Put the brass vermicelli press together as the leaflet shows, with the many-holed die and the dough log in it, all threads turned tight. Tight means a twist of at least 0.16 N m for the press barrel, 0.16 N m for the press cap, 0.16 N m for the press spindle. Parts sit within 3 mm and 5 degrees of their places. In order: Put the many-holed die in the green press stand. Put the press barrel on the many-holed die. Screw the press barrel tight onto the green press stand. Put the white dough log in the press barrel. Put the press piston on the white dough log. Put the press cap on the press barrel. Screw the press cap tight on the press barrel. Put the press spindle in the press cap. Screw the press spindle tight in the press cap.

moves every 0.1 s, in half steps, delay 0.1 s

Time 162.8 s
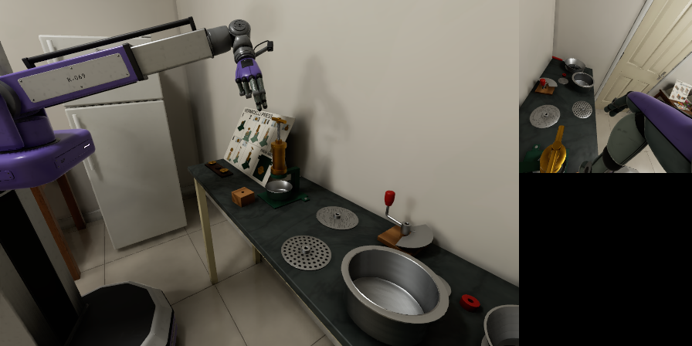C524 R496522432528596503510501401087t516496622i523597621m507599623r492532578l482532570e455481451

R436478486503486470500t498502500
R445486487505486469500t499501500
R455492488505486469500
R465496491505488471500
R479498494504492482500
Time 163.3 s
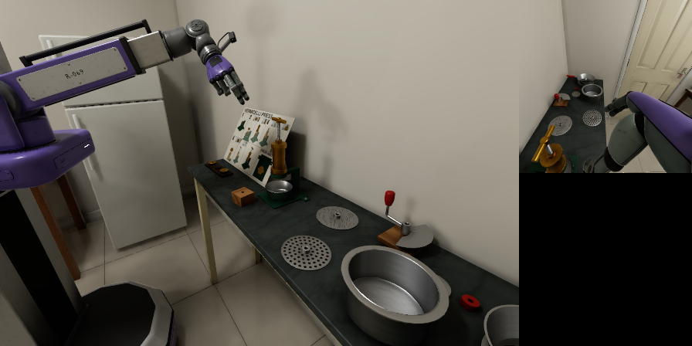C524 R485519430550586511522500402086t515497622i523597621m507599623r492532578l482532570e428485443

hold
hold
R500500498
hold
hold
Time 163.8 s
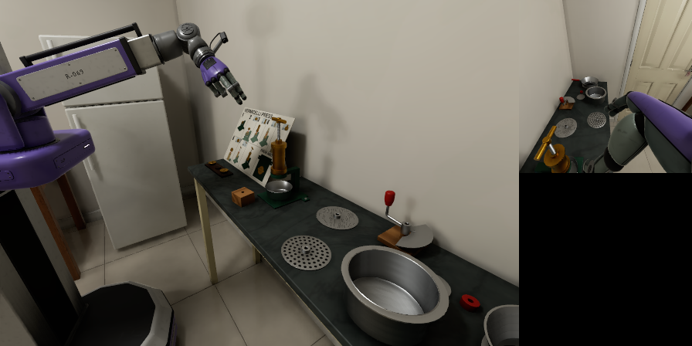C524 R484519430552584513523500403086t515497622i523597621m507599623r492532578l482532570e426486442

hold
hold
hold
hold
hold
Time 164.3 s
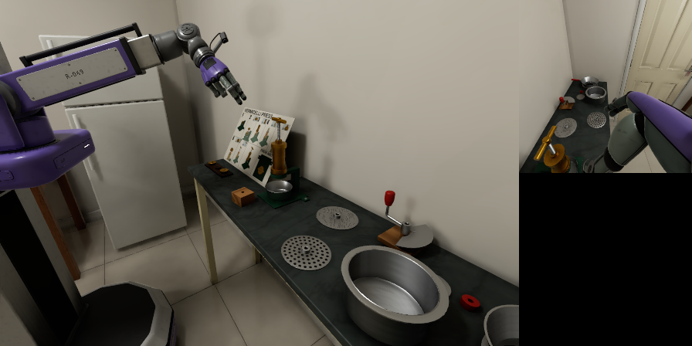C524 R484520430552584512523500403086t515497622i523597621m507599623r492532578l482532570e426486442

done
